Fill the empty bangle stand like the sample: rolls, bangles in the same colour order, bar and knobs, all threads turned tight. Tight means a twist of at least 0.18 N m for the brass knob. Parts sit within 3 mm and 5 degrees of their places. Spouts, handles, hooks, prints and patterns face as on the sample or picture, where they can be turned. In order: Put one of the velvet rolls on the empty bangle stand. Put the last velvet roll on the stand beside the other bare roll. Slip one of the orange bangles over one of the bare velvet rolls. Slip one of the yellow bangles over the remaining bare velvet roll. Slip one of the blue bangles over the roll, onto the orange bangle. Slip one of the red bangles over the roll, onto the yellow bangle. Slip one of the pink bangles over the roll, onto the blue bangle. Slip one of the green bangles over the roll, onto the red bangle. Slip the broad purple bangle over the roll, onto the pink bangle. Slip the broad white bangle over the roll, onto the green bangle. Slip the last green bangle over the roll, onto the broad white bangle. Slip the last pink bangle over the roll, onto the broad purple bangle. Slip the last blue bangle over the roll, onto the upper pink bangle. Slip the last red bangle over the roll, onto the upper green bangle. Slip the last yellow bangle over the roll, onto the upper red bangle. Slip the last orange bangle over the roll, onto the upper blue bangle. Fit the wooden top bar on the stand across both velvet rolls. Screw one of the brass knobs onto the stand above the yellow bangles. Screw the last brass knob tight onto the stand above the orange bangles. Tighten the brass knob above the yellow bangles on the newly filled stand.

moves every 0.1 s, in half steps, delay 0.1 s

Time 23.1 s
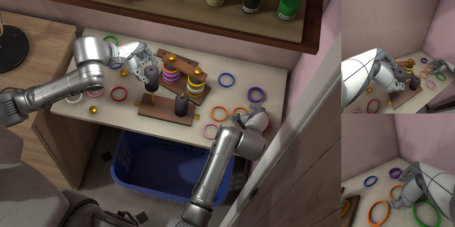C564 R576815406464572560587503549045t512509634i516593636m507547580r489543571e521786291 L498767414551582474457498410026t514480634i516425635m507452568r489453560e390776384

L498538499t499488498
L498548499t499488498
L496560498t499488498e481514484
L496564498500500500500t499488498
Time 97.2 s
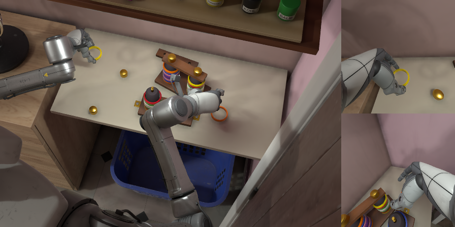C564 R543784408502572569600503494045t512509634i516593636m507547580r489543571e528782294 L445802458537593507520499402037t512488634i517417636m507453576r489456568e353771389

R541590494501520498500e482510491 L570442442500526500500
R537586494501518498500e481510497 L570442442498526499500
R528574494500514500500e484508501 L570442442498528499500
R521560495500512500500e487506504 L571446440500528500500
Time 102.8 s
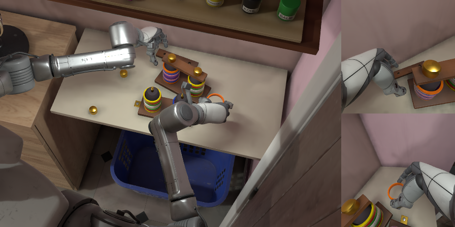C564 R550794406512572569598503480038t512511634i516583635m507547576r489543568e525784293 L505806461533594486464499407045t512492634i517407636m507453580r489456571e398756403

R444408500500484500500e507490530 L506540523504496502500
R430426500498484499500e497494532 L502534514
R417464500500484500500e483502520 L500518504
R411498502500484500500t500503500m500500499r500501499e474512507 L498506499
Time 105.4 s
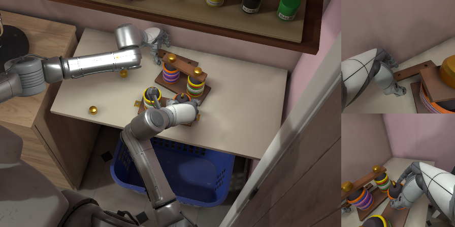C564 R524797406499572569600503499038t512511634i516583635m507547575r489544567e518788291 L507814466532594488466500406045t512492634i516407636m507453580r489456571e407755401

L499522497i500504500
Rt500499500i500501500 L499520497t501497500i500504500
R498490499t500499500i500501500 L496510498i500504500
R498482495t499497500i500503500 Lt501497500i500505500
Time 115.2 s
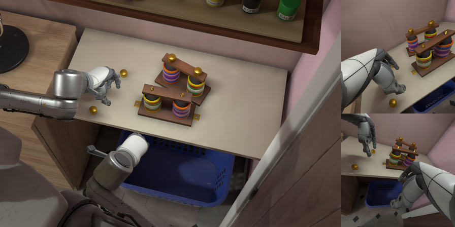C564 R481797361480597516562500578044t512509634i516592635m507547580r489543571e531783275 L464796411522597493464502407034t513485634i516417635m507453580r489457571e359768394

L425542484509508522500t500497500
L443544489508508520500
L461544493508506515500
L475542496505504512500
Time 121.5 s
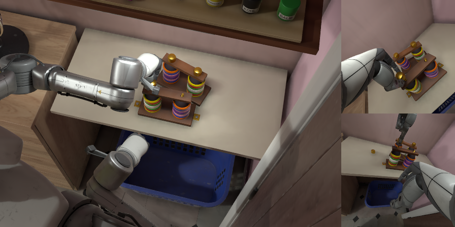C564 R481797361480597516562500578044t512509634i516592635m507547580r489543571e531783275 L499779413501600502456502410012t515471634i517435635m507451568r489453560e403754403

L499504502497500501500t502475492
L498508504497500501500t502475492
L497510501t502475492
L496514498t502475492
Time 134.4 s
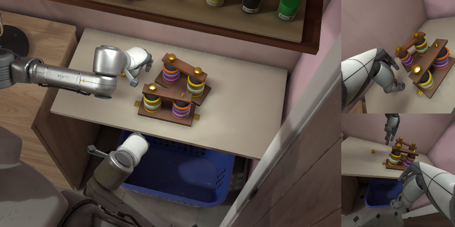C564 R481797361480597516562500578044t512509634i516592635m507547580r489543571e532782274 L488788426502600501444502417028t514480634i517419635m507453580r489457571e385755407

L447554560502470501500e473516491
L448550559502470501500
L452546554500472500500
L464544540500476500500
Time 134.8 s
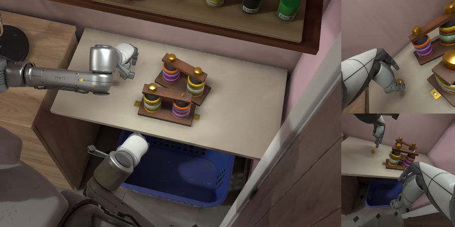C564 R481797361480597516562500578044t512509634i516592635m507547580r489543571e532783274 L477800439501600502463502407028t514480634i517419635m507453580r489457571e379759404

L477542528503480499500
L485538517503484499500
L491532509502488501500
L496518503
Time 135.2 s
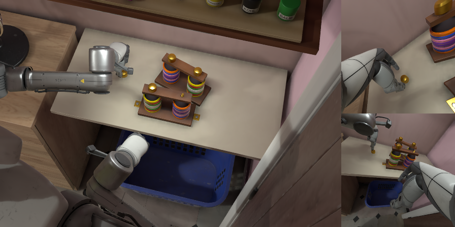C564 R481797361480597516562500578044t512509634i516592635m507547580r489543571e532783275 L471810447501600502478502402028t514480634i517419635m507453580r489457571e378763401

L498504499500498500500
hold
hold
hold
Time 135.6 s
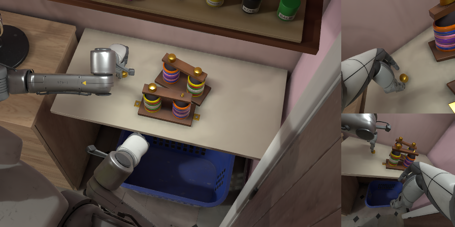C564 R481797361480597516562500578044t512509634i516592635m507547580r489543571e532783275 L471812447500600502481502402028t514480634i517419635m507453580r489457571e378764400

L498510499t501495500i500503500
L498524499t501494500i500504500e504502497
L499528497i500504500e505504496
L499524497t501496500i500504500e505506496
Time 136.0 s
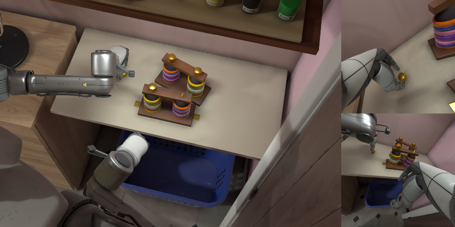C564 R481797361480597516562500578044t512509634i516592635m507547580r489543571e532783275 L471816447500600502481502402022t514475634i517421635m507453580r489457571e379764400

L499516497t501497500i500504500
Lt500497500i499504500
Lt500497500i499504500
Lt501496500i500505500
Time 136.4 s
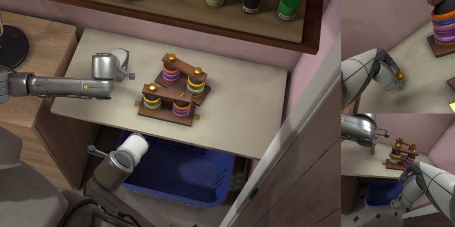C564 R481797361480597516562500578044t512509634i516592635m507547580r489543571e532783275 L471818447500600502481502402016t515472634i516426635m507453580r489457571e379765399

Li500505500
Lt500496500i500505500
Lt500497499i500505499
Lt501487496i502513496m500500497r500500498
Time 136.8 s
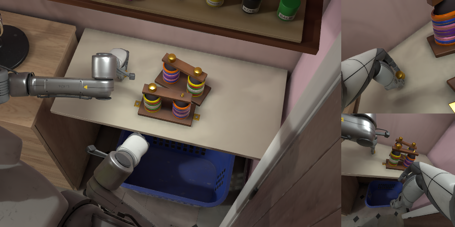C564 R481797361480597516562500578044t512509634i516592635m507547580r489543571e532783275 L471818447500600502481502402012t515469634i516429636m507453580r489457571e379765399

Lt502478493i504522492r500500497
L498494499t502475491i504523491m500500496r500500497
L499476497t502475491i503524491m500500497r500500497
L503454495t502475491m500500497r500500497
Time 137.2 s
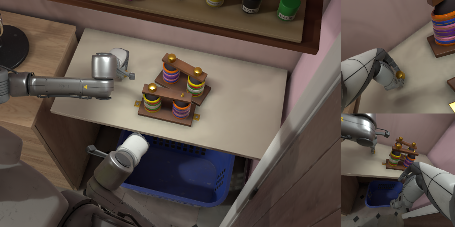C564 R481797361480597516562500578044t512509634i516592635m507547580r489543571e532783275 L471818447500600502481502402009t516468634i517431635m507453577r489456568e379765399

L516434486500504500500t502475491m500500497r500500497
L530422477502510501500t502475491m500500497r500499497e519474521
L543414468502516501500t502476492i504524491m500500497r500499497e526468524
L550414460500518500500t502476492m500500497r500499497e534468522
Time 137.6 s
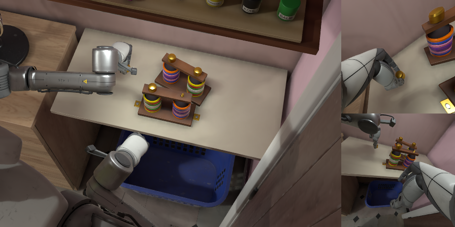C564 R481797361480597516562500578044t512509634i516592635m507547580r489543571e532783275 L475804444500600503476503403009t516468634i516431635m507453573r489456564e380762402

L553410457498518499500t502476492m500500497e541468521
L553412457500518500500t502475491m500499497r500499498e544466520
L558416453500520500500t502475491
L561424450500522500500t502475491m500499498r500498499
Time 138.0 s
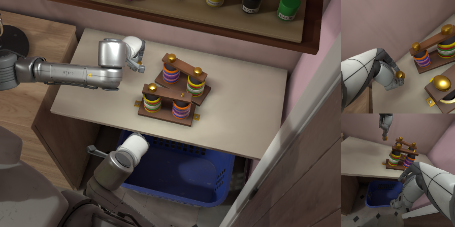C564 R481797361480597516562500578044t512509634i516592635m507547580r489543571e532783274 L487785435501600503463503407010t516468634i516431635m507452569r489455561e388755406

L568440445500522500500t502476491m500499499
L576456440500522500500t502476492
L580478435498522499500t502476492e570480491
L583496434498522499500t502476492e568484485
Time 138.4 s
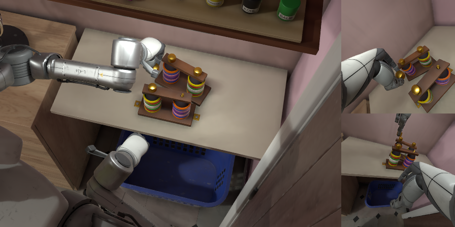C564 R481797361480597516562500578044t512509634i516592635m507547580r489543571e532783274 L503774423501600502448503414010t516468634i516431635m507451568r489453560e401749407

L579510437500520500500t502476492e565492477
L573520441500516500500t502475491e559498472
L558520453499512497500t502475491e546500476
L539514468499510497500t501475491
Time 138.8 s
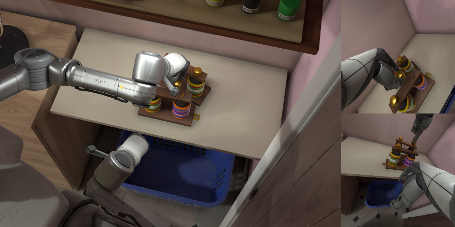C564 R481797361480597516562500578044t512509634i516592635m507547580r489543571e532783275 L520777410500600502437502422010t516468634i516431635m507451568r489453560e416747403

L516506486t501476492
Lt501476492
Lt501475491
Lt501475491
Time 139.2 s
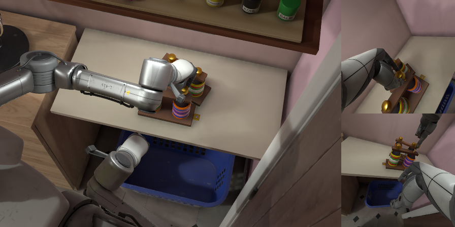C564 R481797361480597516562500578044t512509634i516592635m507547580r489543571e531783275 L524779408501600501435502424010t516468634i516431635m507451568r489453560e420747400

Lt501476491
Lt501476492
L496498498t501476492
L496504498t501476492
L495508497t501476492
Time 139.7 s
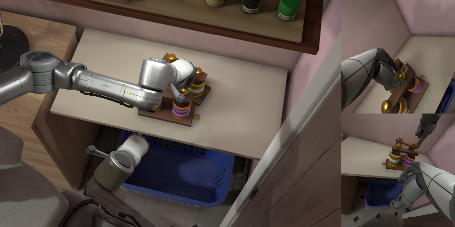C564 R481797361480597516562500578044t512509634i516592635m507547580r489543571e532783275 L523779407501600501435502424010t516468634i516431635m507451568r489453560e419747400

L495512497t501475491
L494512499t501475491
L496512500t501475491
L496512500t501476492
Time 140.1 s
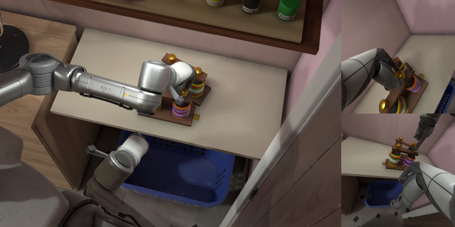C564 R481797361480597516562500578044t512509634i516592635m507547580r489543571e532783275 L523782407501600501435502424010t516468634i516431635m507451568r489453560e419749400

L496514498t501476492
L496514498t501475491
L496506498501508498500t501475491
L496500498501518498500t501476492
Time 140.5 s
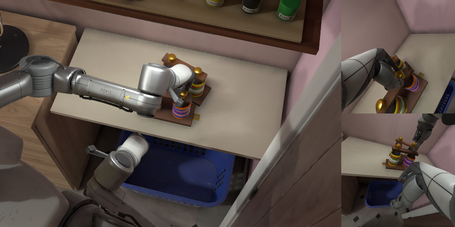C564 R481797361480597516562500578044t512509634i516592635m507547580r489543571e532783275 L523785407502600501434502425010t516468634i516431635m507451568r489453560e418750399

L496498498500530500500t501476492
L496498498500542500500t501476492
L496498498500548500500t501476492
L496498498500546500500t501476492e476472530
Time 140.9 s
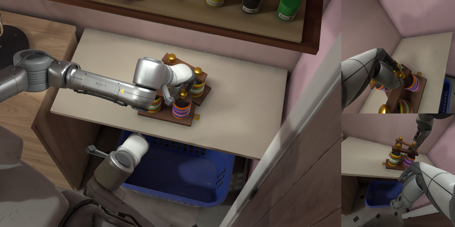C564 R481797361480597516562500578044t512509634i516592635m507547580r489543571e532783275 L523785407502600501418502443010t516467634i516431635m507451568r489453560e414749402

L496496498500530500500t501476492
L496492498498512499500t501476492
L496492498t501476492
Lt501476492
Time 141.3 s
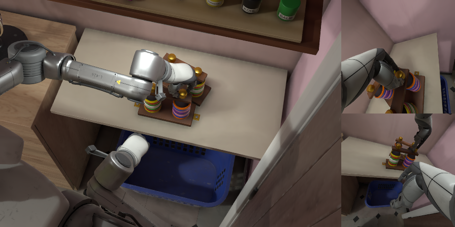C564 R481797361480597516562500578044t512509634i516592635m507547580r489543571e532783274 L523785407502600501409502459010t516467634i516431635m507451568r489453560e411745407

Lt501476492
Lt501476492
Lt500482494i503519494
L496494498500494500500t500494498i501507498
L496494498500488500500t500501500i500499500
L499498497501490498500
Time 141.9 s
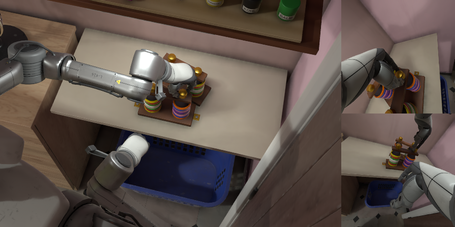C564 R481797361480597516562500578044t512509634i516592635m507547580r489543571e531783275 L523785407502600500410502457011t516468634i516430635m507451568r489453560e411745406

L498504499t500501500
L490504515i500499500
L481502528t500502500i500497500
L473500518t499504500i500496500
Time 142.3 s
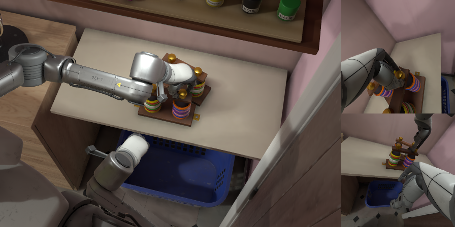C564 R481797361480597516562500578044t512509634i516592635m507547580r489543571e532783275 L522785409503600501412503453014t515470634i516428636m507451568r489453560e409746406

L471500492m500501505r500502504
L493498456m500502508r500503507
L522498435m500502508r500503507
L551498457m500502504r500501505
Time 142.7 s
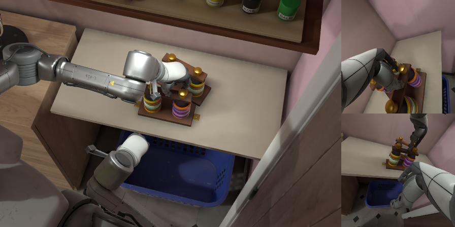C564 R481797362480597516562500578044t512509634i516592635m507547580r489543571e532783275 L518786408503600501412503453021t515474634i515421636m507453572r489455564e407748406

L555498501i502511499m500500503
L521496547r500500502
L477498567500500500500i500501500r500500502e479480523
L444498543m500499502
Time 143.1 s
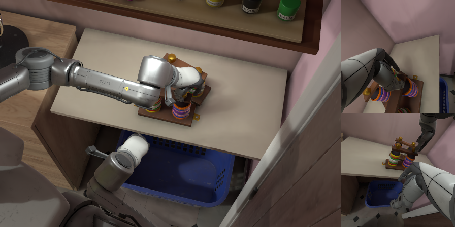C564 R481797361480597516562500578044t512509634i516592635m507547580r489543571e531783275 L528786406502600500411502454022t514478634i516425635m507454577r489456569e416746403

L440500499t502491499
L475500452t501497500
L518496430t500499500m500500501
L550496454
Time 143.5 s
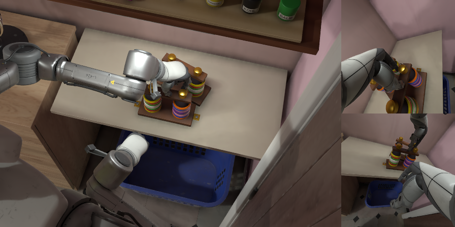C564 R480797362480597516562500579044t512509634i516592635m507547580r489543571e532783275 L518786408503600501412503453019t515473634i515422636m507453579r489456571e407747406

L557498498i502511499
L521498547i501503499r500500501
L477498567
L443498545i500499500e451496526
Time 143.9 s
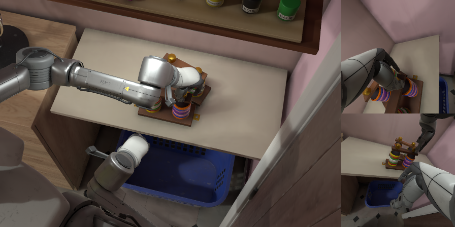C564 R481797361480596516562500578044t512509634i516592635m507547580r489543571e532783274 L528786406502600501411502454021t514477634i517426635m507453580r489456571e416746403

L442500500t501491499
L475498452
L518496430t500499500
L550496454
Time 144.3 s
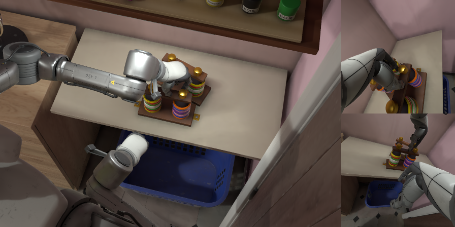C564 R480797362480597516562500579044t512509634i516592635m507547580r489543571e532783274 L518786408503600501412503453020t515473634i516422636m507453580r489456572e407747406

L555498499t500501500i502511499
L521498547i500503500
L479498568
L443498545
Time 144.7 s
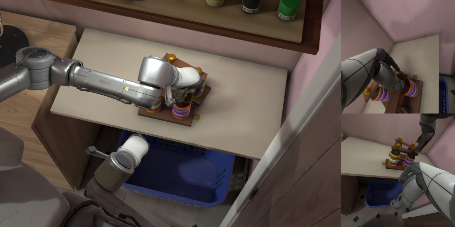C564 R481797361480596516562500578044t512509634i516592635m507547580r489543571e532783274 L528786406502600501411502454022t514477634i517425635m507453580r489456572e416746403

L439500500t502490499e448510518
L475498452t501497500
L518496430
L550496454
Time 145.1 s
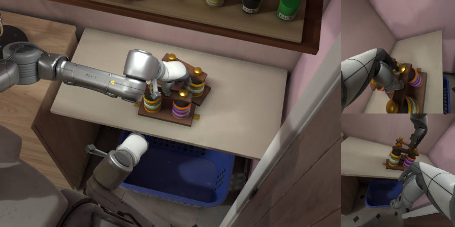C564 R480797362480597516562500578044t512509634i516592635m507547580r489543571e532783275 L518786408503600501412503453019t515473634i515422636m507453580r489456572e407747406

L555498497i502511499
L521498547i501503499
L477498567
L443498545i500499500
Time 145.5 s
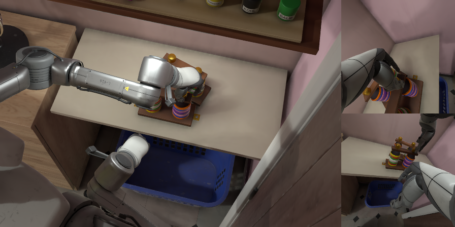C564 R481797361480596516562500578044t512509634i516592635m507547580r489543571e532783275 L528786406502600501411502454021t514477635i517426635m507453580r489456572e416746404

L442500500t501491499
L476498450e486512497
L518498430t500499500
L550496454
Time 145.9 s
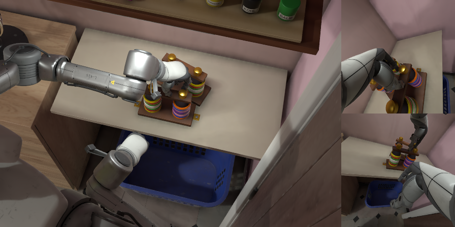C564 R480797362480597516562500578044t512509634i516592635m507547580r489543571e532783275 L518786408503600501412503453020t515473634i516422636m507453580r489456572e407748406

L555498499t500501500i502511499
L521498547i500503500
L479498568
L443498545
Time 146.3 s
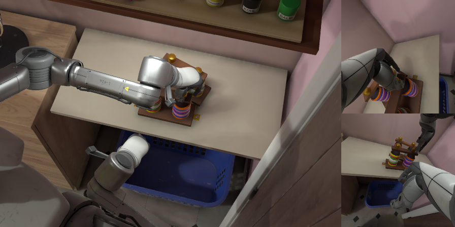C564 R481797361480597516562500578044t512509634i516592635m507547580r489543571e532783274 L528786406502600501411502454022t514477634i517425635m507453580r489456572e416746403

L440498499t502490499
L475498452t501497500e485512499
L518498430
L550496454t500501500
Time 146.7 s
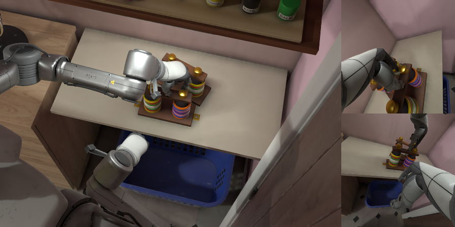C564 R480797362480597516562500579044t512509634i516592635m507547580r489543571e532783275 L518786408503600501412503453019t515473634i515423636m507453580r489456572e407747406

L555498497i502511499
L522498545i501503499
L479498568
L442498547i500499500
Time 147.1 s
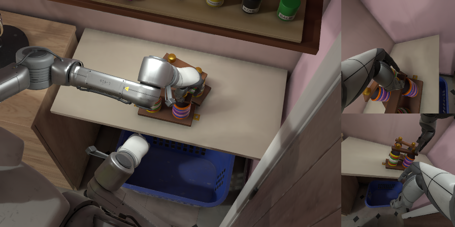C564 R481797361480597516562500578044t512509634i516592635m507547580r489543571e532783274 L528786405502600500411502454021t514476634i517426635m507453580r489456572e416746403

L436500512t501491499
L474500455
L517498432t500499500e528506485
L551496452
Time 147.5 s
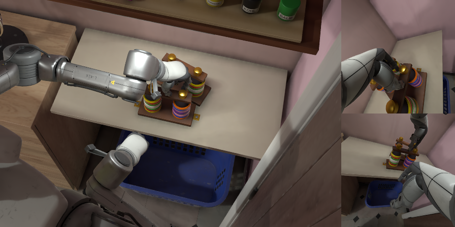C564 R480797362480597516562500579044t512509634i516592635m507547580r489543571e531783275 L518786409502600501412503453019t515473634i516423636m507453580r489456572e407748406

L561496491i502509499
L524496541
L482498567i500501500
L457498554
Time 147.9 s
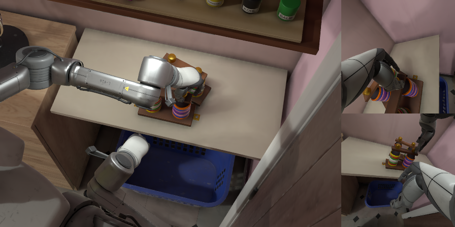C564 R482797360479596517562500578044t512509634i516592635m507547580r489543571e531783274 L528786406502600500411502454022t514477634i516425635m507453580r489456572e415745404

L452500536
L482500491t501494499
L507498465t500498500
L513496466
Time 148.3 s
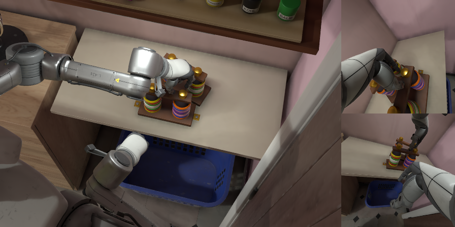C564 R480797362480597516562500579044t512509634i516592635m507547580r489543571e531783275 L521786412503600500412503453019t515474634i516425635m507453580r489456572e410746406

L505496482t500501500
hold
hold
hold
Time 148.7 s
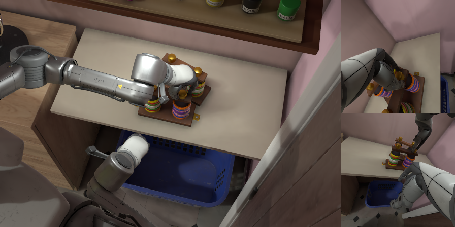C564 R481797361480597516562500578044t512509634i516592635m507547580r489543571e532783275 L523786407502600501412502453019t515474634i516425635m507453580r489456572e412747405

hold
L499498497500484500500t501497500i500503500
L498498499500468500500t501496500i500505500
L498498499500460500500e523510481
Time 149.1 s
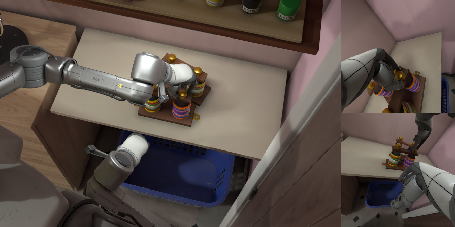C564 R481797361480597516562500578044t512509634i516592635m507547580r489543571e532783275 L523786407502600501414502449018t515474634i517425635m507453580r489456572e412747404

L498498499502460501500t501497500i500505500
L498498499502466501500t500501500i500505500
L499498497500474500500i500503500
Lt501483496i502516495m500500499r500500498
